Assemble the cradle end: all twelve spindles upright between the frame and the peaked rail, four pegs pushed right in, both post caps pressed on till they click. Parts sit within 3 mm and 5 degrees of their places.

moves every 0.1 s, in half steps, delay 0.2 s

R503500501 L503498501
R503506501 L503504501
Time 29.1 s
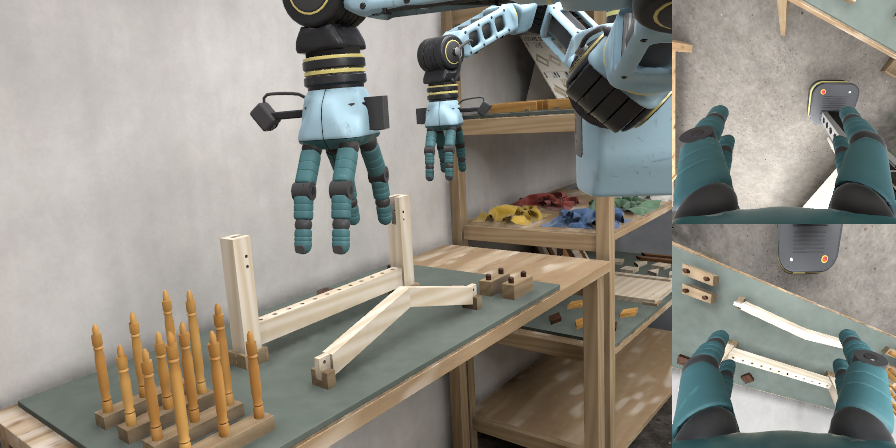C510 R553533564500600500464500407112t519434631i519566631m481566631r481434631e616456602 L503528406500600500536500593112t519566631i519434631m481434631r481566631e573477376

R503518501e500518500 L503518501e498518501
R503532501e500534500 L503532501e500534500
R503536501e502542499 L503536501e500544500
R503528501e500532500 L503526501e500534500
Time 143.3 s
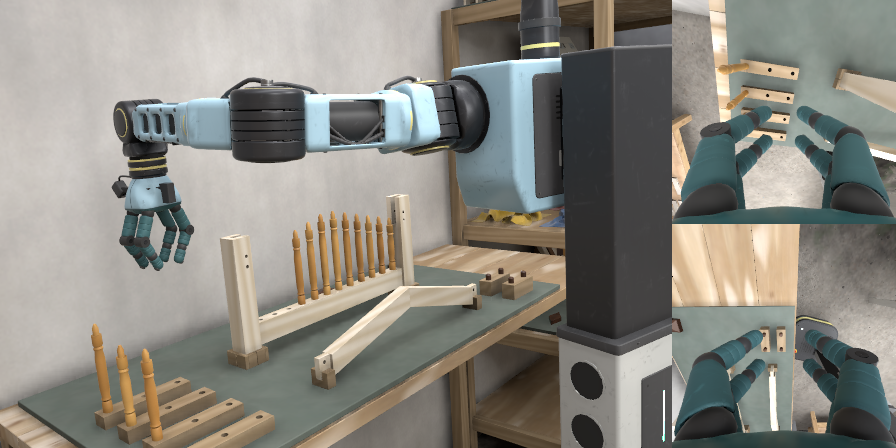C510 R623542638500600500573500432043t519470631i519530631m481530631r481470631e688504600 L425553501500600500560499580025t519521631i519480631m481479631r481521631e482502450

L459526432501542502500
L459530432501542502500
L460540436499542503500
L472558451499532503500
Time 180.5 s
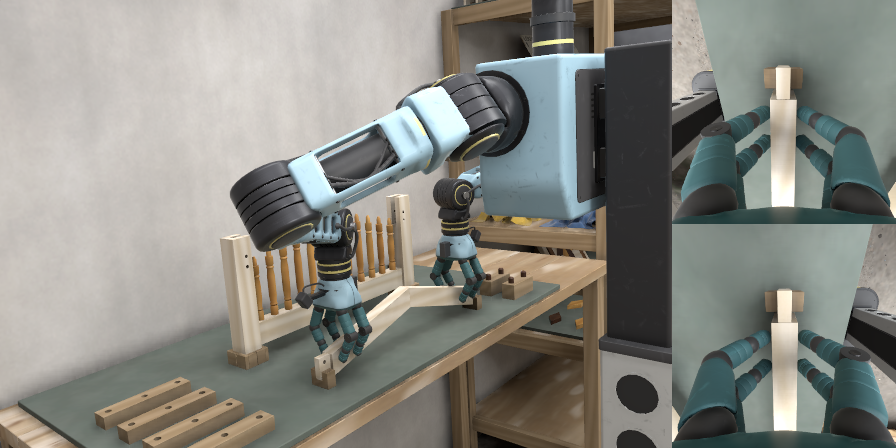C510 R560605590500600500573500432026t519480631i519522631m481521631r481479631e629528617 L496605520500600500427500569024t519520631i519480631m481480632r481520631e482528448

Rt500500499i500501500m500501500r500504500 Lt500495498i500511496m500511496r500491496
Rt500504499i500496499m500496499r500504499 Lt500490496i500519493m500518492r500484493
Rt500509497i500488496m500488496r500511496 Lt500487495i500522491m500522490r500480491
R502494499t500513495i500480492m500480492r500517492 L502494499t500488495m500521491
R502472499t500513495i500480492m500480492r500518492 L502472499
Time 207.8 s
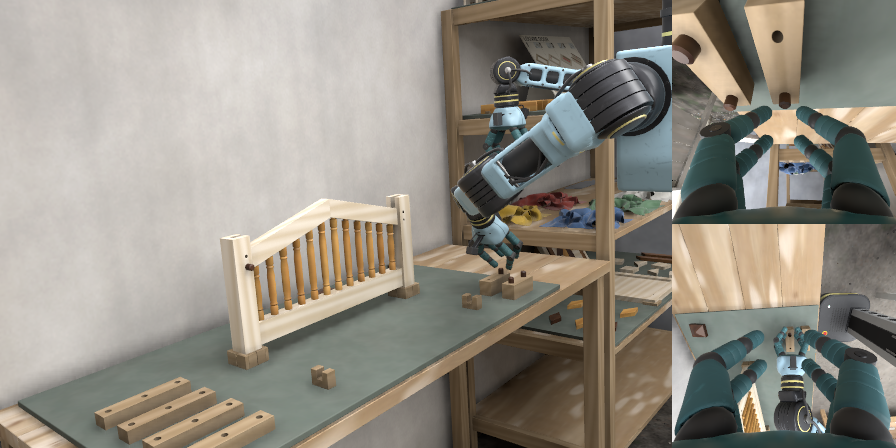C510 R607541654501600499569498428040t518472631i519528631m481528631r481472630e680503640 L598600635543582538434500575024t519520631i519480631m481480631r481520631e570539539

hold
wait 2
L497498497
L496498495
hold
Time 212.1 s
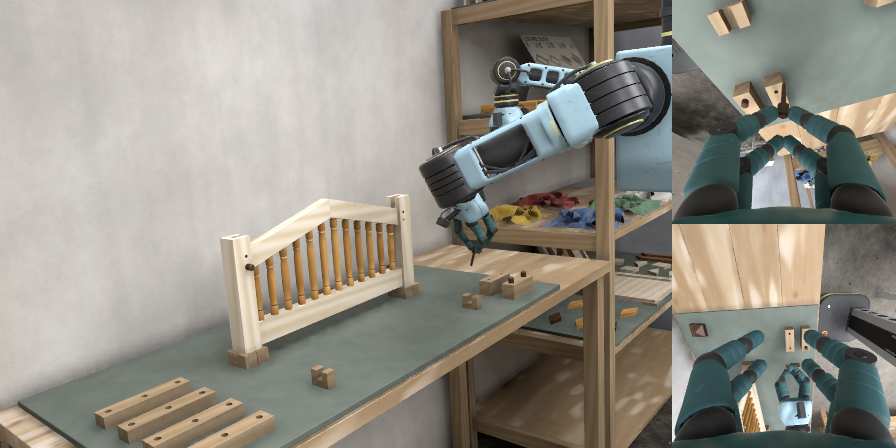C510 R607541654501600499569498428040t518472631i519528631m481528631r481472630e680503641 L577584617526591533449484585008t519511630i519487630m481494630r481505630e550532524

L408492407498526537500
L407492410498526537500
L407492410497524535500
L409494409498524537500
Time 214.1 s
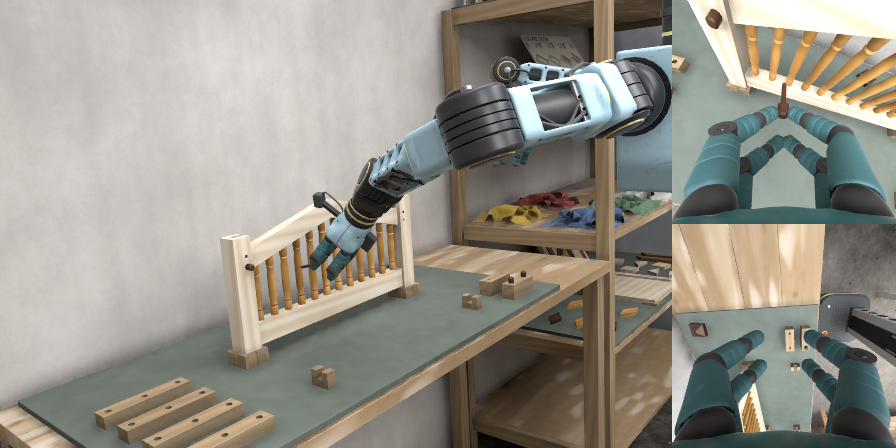C510 R607541654501600499569498428040t518472631i519528631m481528631r481472630e680503640 L489572542449573545551484584008t519511630i519487630m481494630r481505630e547509452

L411478440502524535500
L425482463501518527500
L443486484500510519500
L468492499
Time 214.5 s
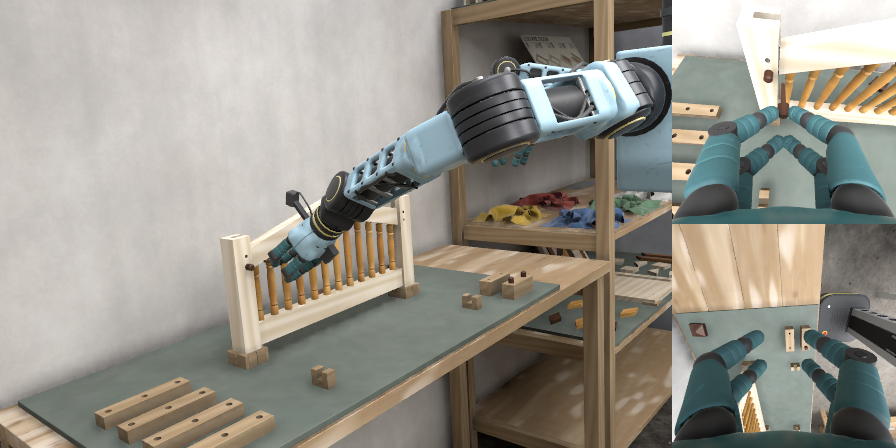C510 R607541654501600499569498428040t518472631i519528631m481528631r481472630e680503640 L472568531442561554566496575008t519511631i519487630m481494630r481505630e551506447

hold
hold
hold
hold
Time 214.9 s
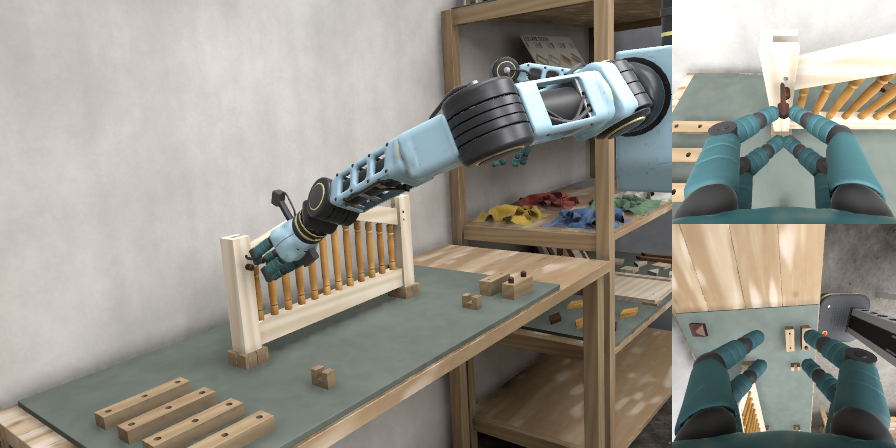C510 R607541654501600499569498428040t518472631i519528631m481528631r481472630e680503640 L466567530440557556568500573008t519512631i519488630m481494630r481505630e549507449

hold
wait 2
L506498504
hold
hold
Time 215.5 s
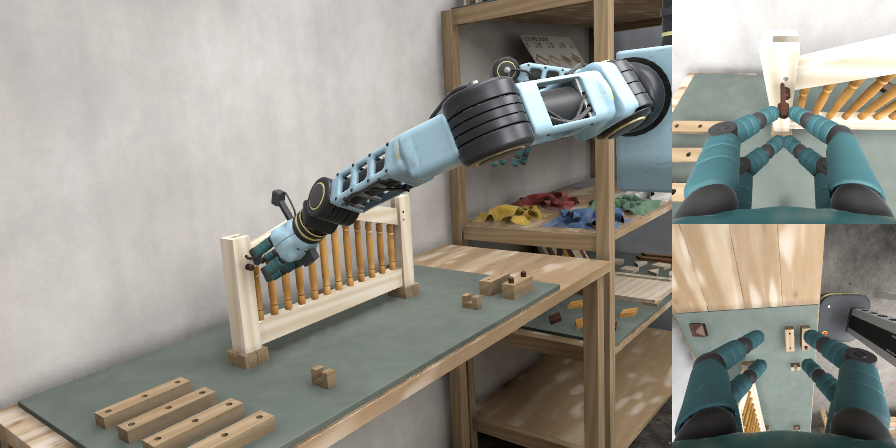C510 R607541654501600499569498428040t518472631i519528631m481528631r481472630e680503640 L466567530440557556568500573008t519512631i519488630m481494630r481505630e549507449

hold
L504500499500502500500
L502498499500506500500
L498496501501508502500
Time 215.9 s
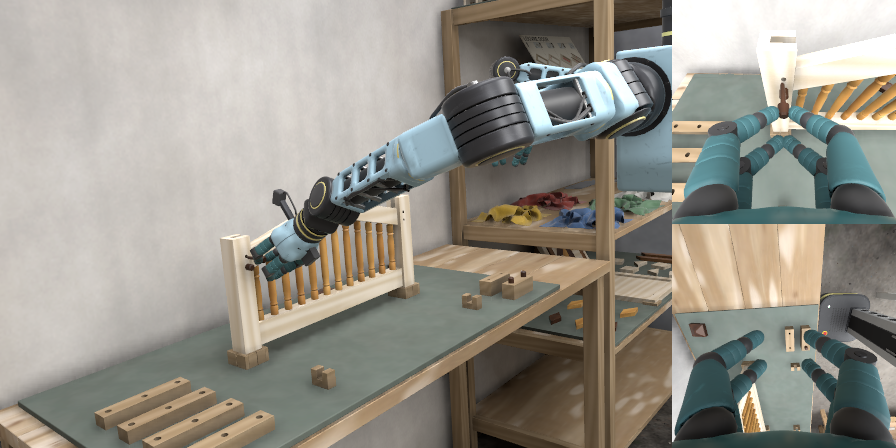C510 R607541654501600499569498428040t518472631i519528631m481528631r481472630e680503640 L466567531440557556568500573008t519512631i519488630m481494630r481505630e549507449

L495494504501508502500
L494496506
L493496509
L493498509
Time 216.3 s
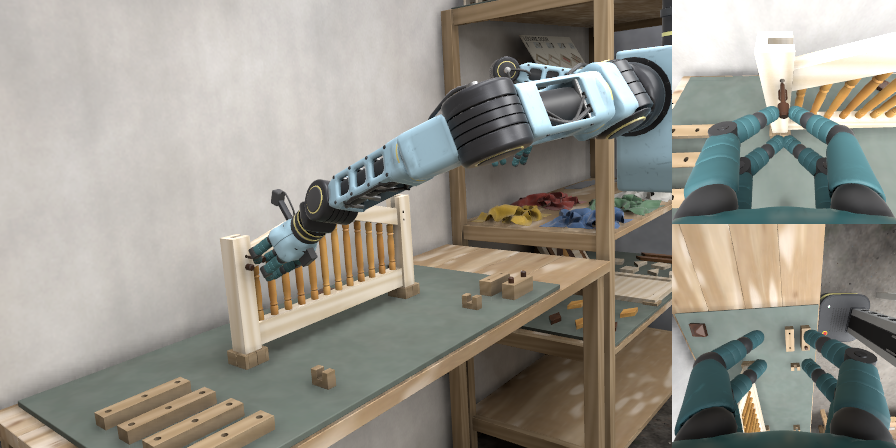C510 R607541654501600499569498428040t518472631i519528631m481528631r481472630e680503640 L466567531442557558571500570008t519512631i519488630m481494630r481505630e549508449

L496498506
hold
hold
Lt500492497i500511496
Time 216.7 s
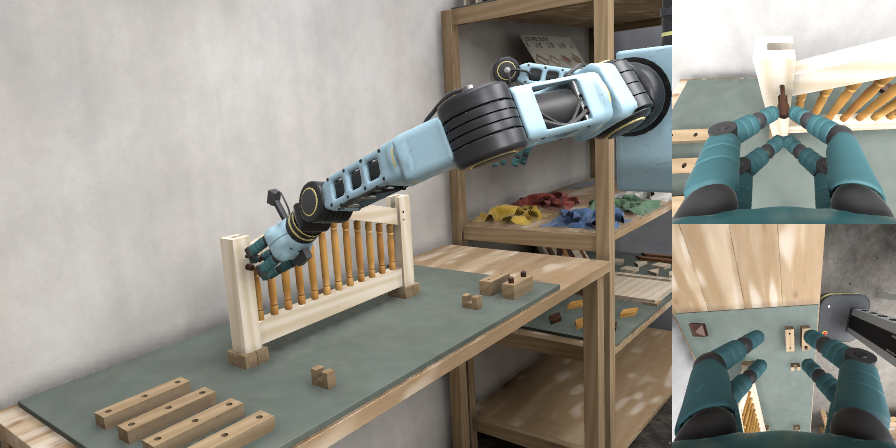C510 R607541654501600499569498428040t518472631i519528631m481528631r481472630e680503640 L464567533443557559572500570008t519512631i519488630m481494630r481505630e548508451

hold
hold
hold
L498496505
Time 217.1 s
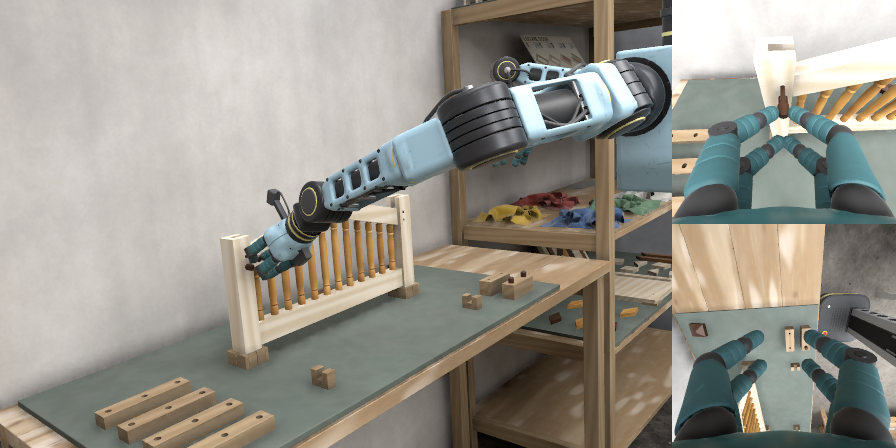C510 R607541654501600499569498428040t518472631i519528631m481528631r481472630e680503640 L464567533443557559572500570008t519511631i519487630m481494630r481505630e548508451

L495494510
L491494512
L491496512
L488496513
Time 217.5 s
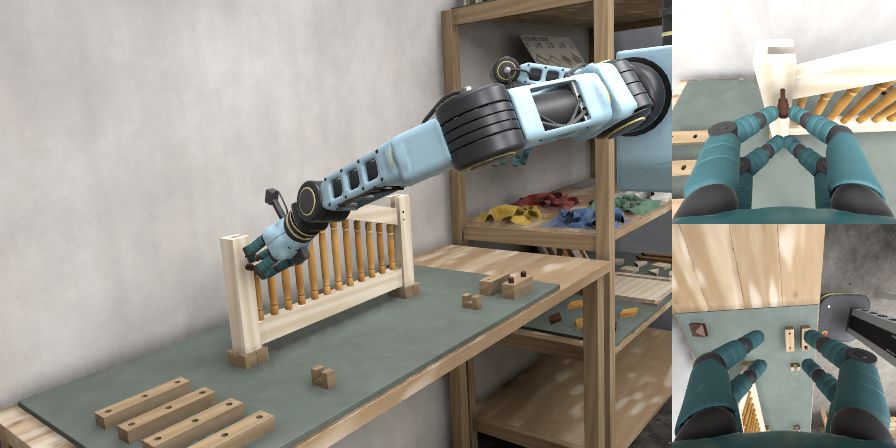C510 R607541654501600499569498428040t518472631i519528631m481528631r481472630e680503640 L463566534443557559572500570008t519511631i519487630m481494630r481505630e547509451

L486496515
L487498517
L488498515
L494498508
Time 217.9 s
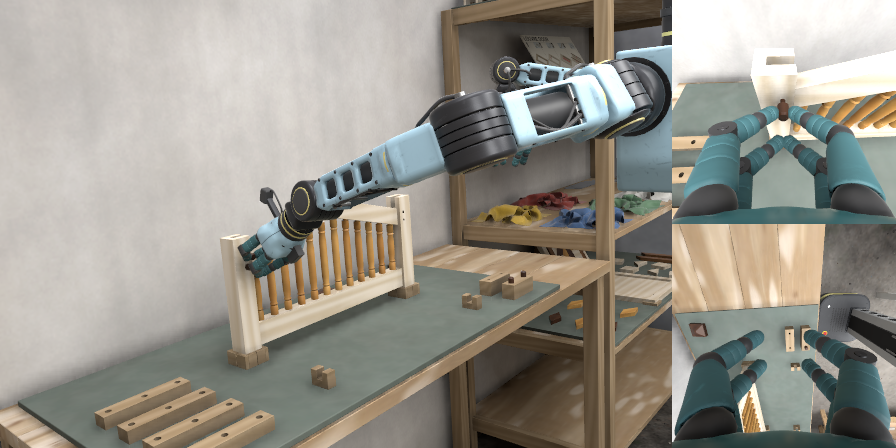C510 R607541654501600499569498428040t518472631i519528631m481528631r481472630e680503640 L460566536443557559572500570008t518511631i519487630m481494630r481505630e546510454

L500498500
hold
L504498499
hold
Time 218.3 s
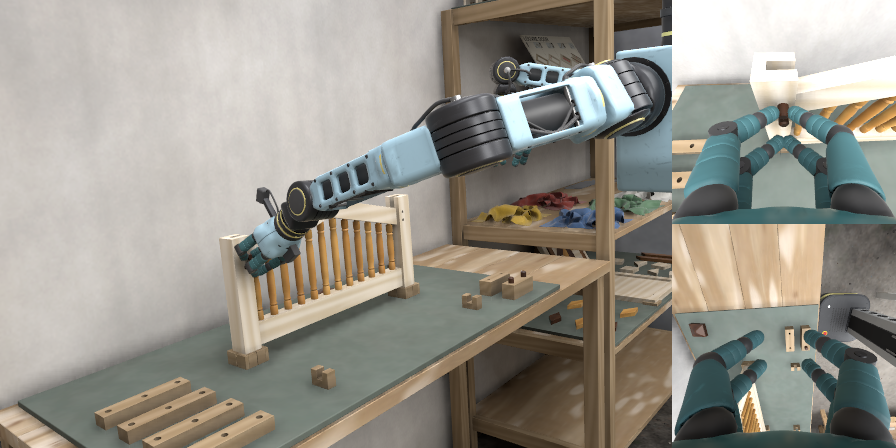C510 R607541654501600499569498428040t518472631i519528631m481528631r481472630e680503640 L459566538443557559572500570007t519511631i519488630m481494630r481505630e545511456

hold
Lt500494497i500509496m500509496r500491496
Lt500498499i500503499m500503499r500497499
Lt500501500i500499500m500499500r500501500
Lt500503500i500497500m500497500r500503500
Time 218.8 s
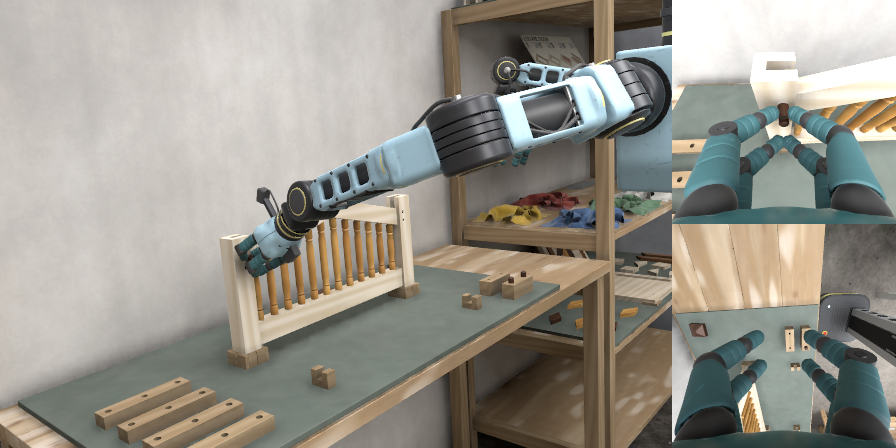C510 R607541654501600499569498428040t518472631i519528631m481528631r481472630e680503640 L459566537443557559572500570008t518511631i519487630m481494630r481506630e545511456

Lt500505500i500495500m500495500r500505500
Lt500509500i500489500m500489500r500512500
Lt500506500i500488501m500490500
Li500488501m500492500
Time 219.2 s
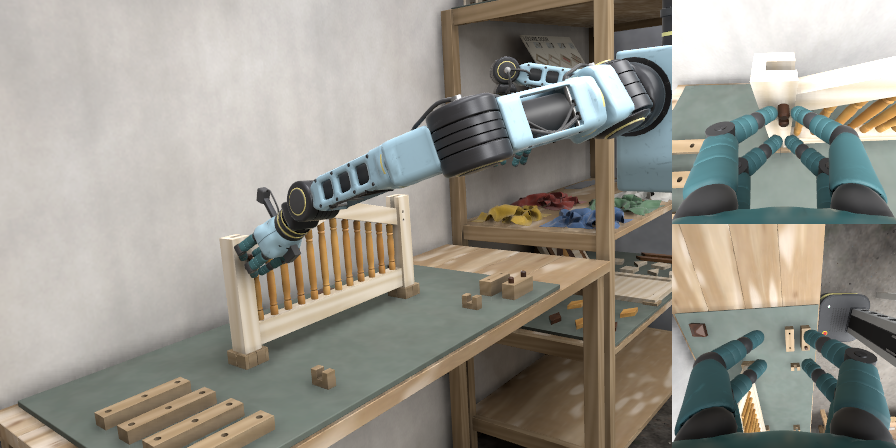C510 R607541654501600499569498428040t518472631i519528631m481528631r481472630e680503640 L459566537443557559572500570015t519516631i519485630m481490631r481510631e545511456

L507498495i500491501r500504500
L526498478
L551500463499498498500i500497501
L578506475500492489500i500506500
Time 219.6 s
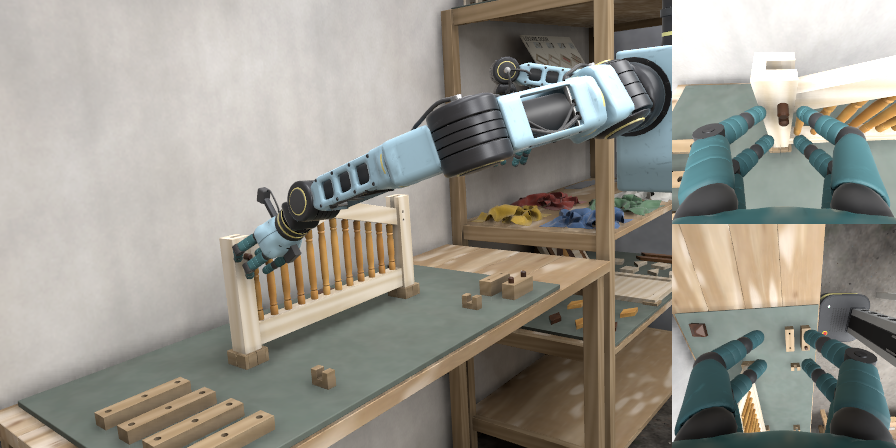C510 R607541654501600499569498428040t518472631i519528631m481528631r481472630e680503640 L459566537443557559572500570032t519521631i519472631m481481631r481519631e545511456

L596510500499486479500i500509500
L602516530498480471500
L598518548499476466500
L597522559498474465500
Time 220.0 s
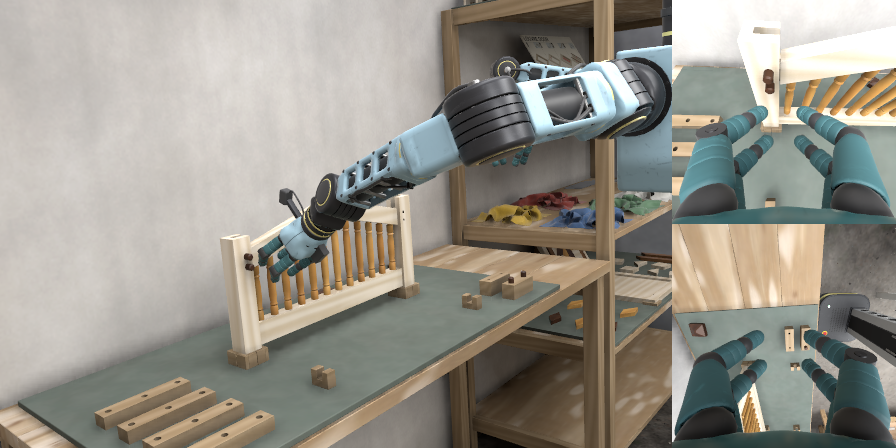C510 R607540653501600499569498428040t518472631i519528631m481528631r481472630e680503640 L473568534444562555567495574027t519521631i519477631m481480631r481520631e549507449

L595522560498474465500
L597520559498474465500
L597520557498474465500e472516542
L597520557498476465500
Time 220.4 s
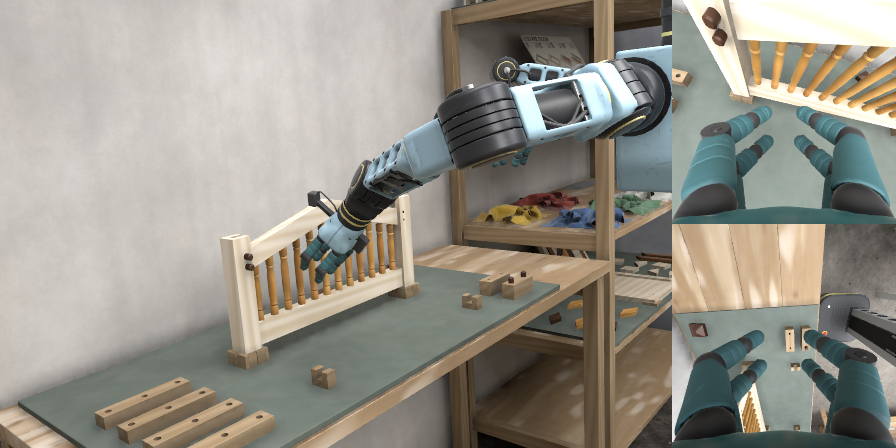C510 R607541654502600499569498428040t518472631i519528631m481528631r481472630e680503640 L490572544450574546552482584025t519521631i519480631m481480631r481520631e548508451

L595518558499476466500
L597520559498476465500
L595516560498476465500
L595516560498476465500
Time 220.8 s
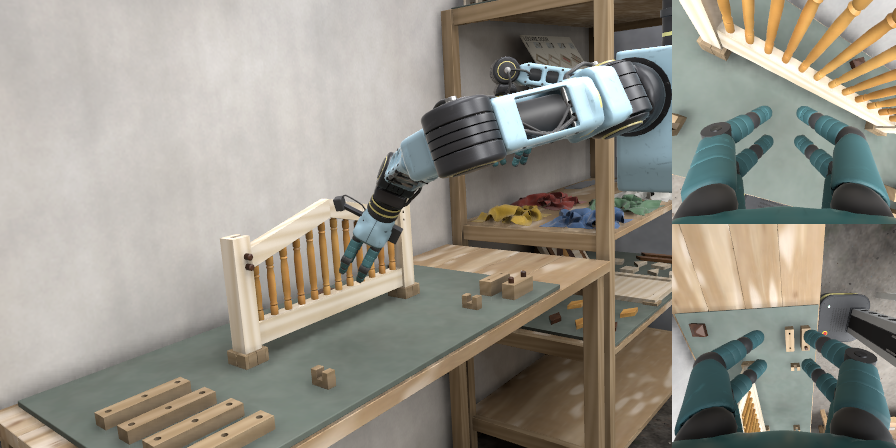C510 R607541654501600499569498428040t518472631i519528631m481528631r481472630e680503640 L507576554461584539533474591025t519521631i519480631m481480631r481520631e543512458

L595514560500476464500
L596512562500476464500e482520574
L594510562500476464500
L594508562500476464500
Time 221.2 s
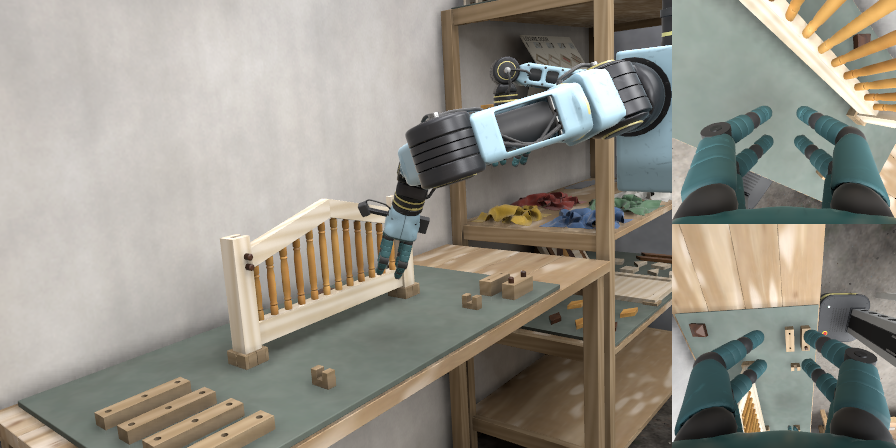C510 R607541654501600499569498428040t518472631i519528631m481528631r481472630e680503640 L525580565475591533512469594025t519521631i519480631m481480631r481520631e539516470

L594510562500476464500
L596510562499476462500
L596508562500476464500
L595508560500476464500
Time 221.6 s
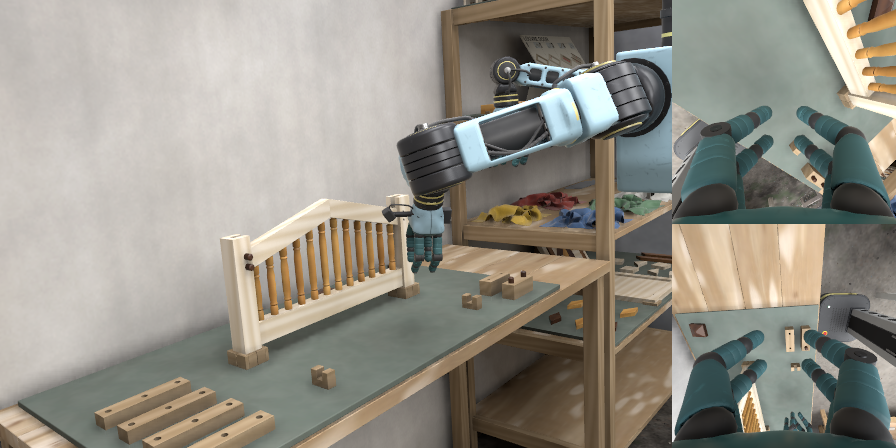C510 R607541654501600499569498428040t518472631i519528631m481528631r481472630e680503640 L542582577491595530490469595025t519521631i519480631m481480631r481520631e537520483

L593510560500476464500
L593510560500476464500
L593510560500476464500
L595510560502478463500
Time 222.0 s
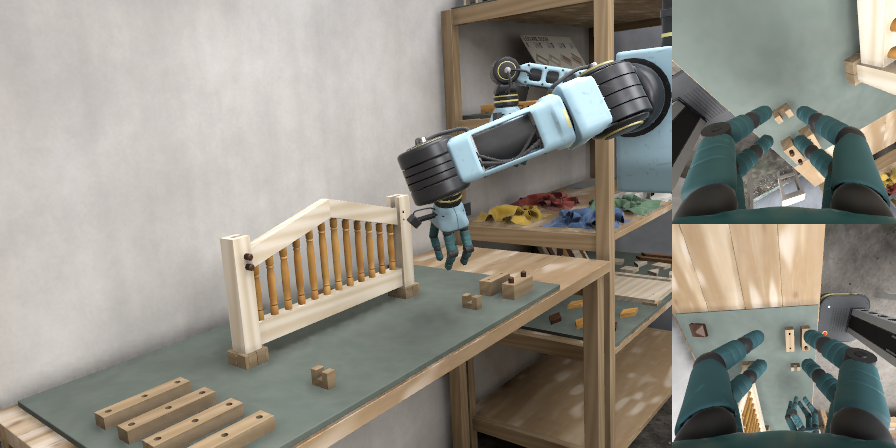C510 R607541654501600499569498428040t518472631i519528631m481528631r481472630e680503640 L560584589509595529468475591025t519521631i519480631m481480631r481520631e538526496

L593508560502476463500e527528558
L593510560502476463500
L593510560501476466500
L593512560501476466500
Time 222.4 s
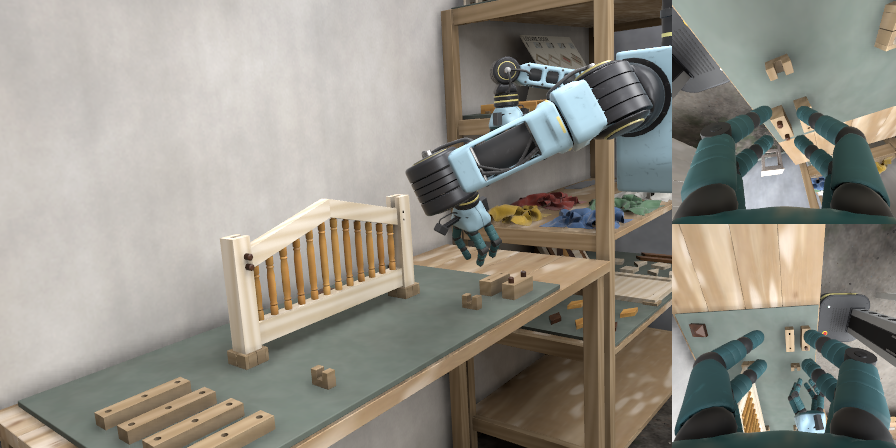C510 R607541654501600499569498428040t518472631i519528631m481528631r481472630e680503640 L577586600526591532450484585025t519521631i519480631m481480631r481520631e543532507

L590516557501476466500
L570536543501482474500
L543556527502488482500
L520566510
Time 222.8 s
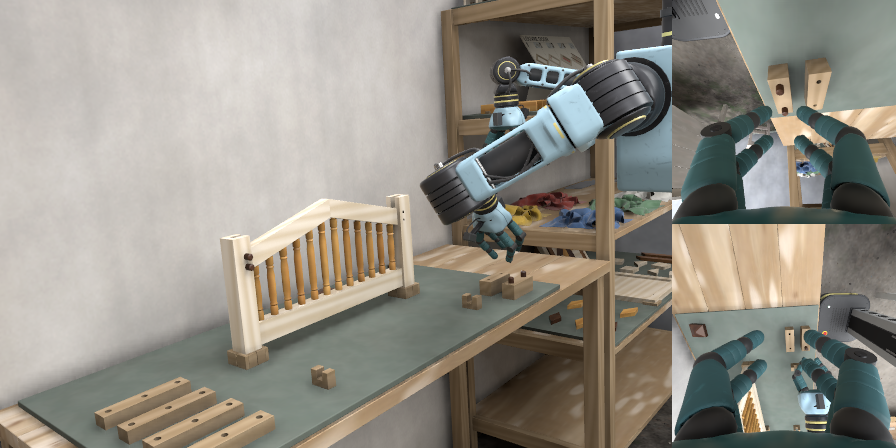C510 R607541654501600499569498428040t518472631i519528631m481528631r481472630e680503640 L594589612540585536436498577025t519521631i519480631m481480631r481520631e550537517

L506562500
L499540496
L499518496
hold
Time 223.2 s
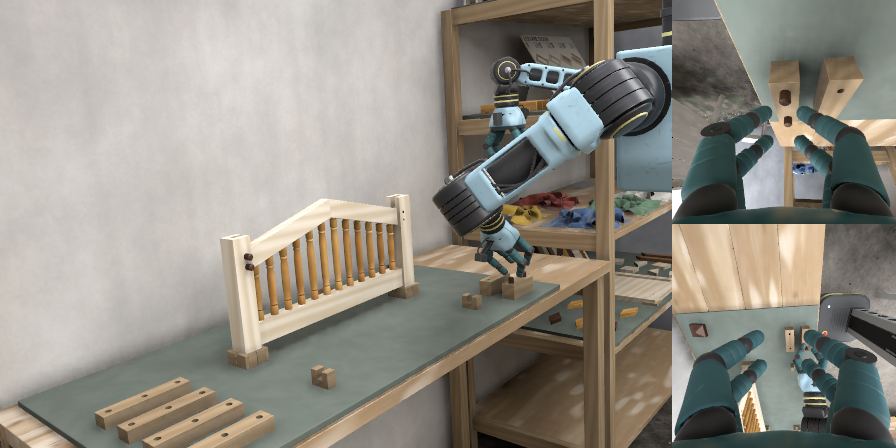C510 R607541654501600499569498428040t518472631i519528631m481528631r481472630e680503641 L598600614543582538433501575025t519521631i519480631m481480631r481520631e555543520

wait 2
L499498498
hold
L497498497
hold
L497498497
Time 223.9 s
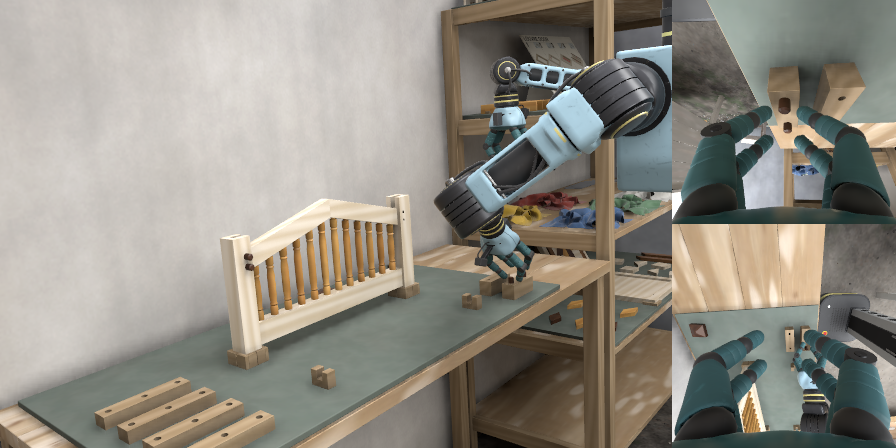C510 R607541654501600499569498428040t518472631i519528631m481528631r481472630e680503641 L598601614543582538433500575025t519521631i519480631m481480631r481520631e556544520

L499498496
hold
hold
L501502496t500495500i500505500m500504500r500496500
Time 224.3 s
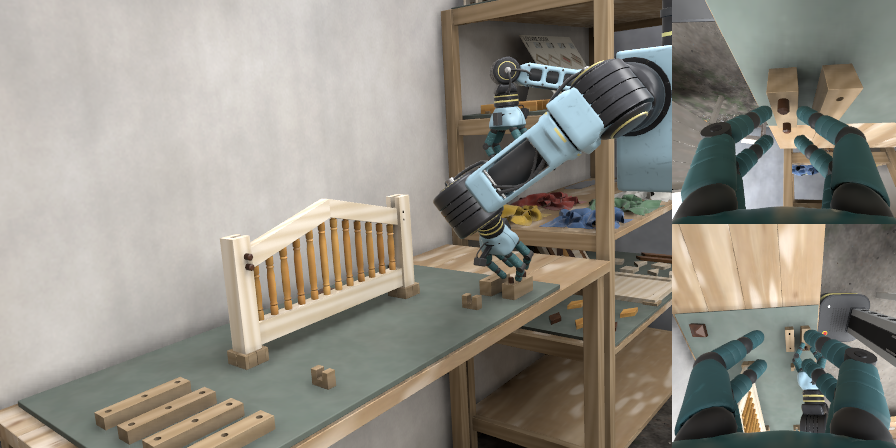C510 R607541654501600499569498428040t518472631i519528631m481528631r481472630e680503640 L598601614543582538433500575025t519521631i519480631m481480631r481520631e555544519

L501504496
L499504496t500495500i500505500m500504500r500496500
L499502496t500495500i500505500m500504500r500496500
Lt500495500i500505500m500504500r500496500
L501500497t500495500i500505500m500504500r500496500
